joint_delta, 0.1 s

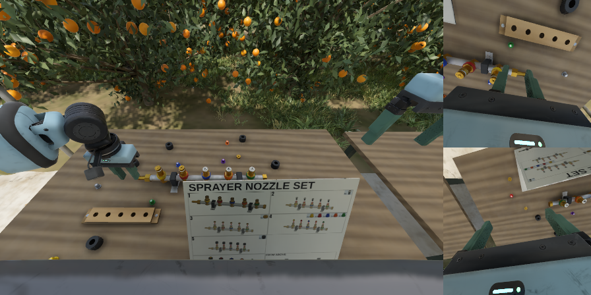R joints 148 70 -105 112 113 -106 43, 381 -369 360, -2 3 -100, -1 100 3, 110. L joints 111 63 -96 118 89 -86 55, 418 298 165, 0 0 -100, 1 100 0, 34. Torso joints 469. Base. Camera 152 0 570, 69 0 -72, 0 -100 0

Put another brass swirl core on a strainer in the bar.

R514496488500494497501500 L501500501501500499500500 B500500500
